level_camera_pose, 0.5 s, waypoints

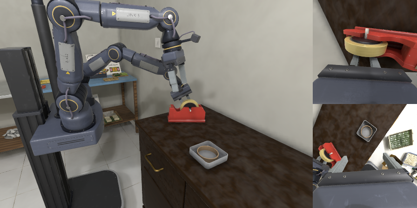R 88 173 616, 24 97 -10, -39 0 -92, 110. L 185 386 902, 49 87 -1, -87 49 1, 28. Base. Camera 457, 0 38 92, 100 0 0
R522543404524597490461500408110 L546596476549587499413549501028 B500500500

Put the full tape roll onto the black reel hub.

L543589476549587499413549501068
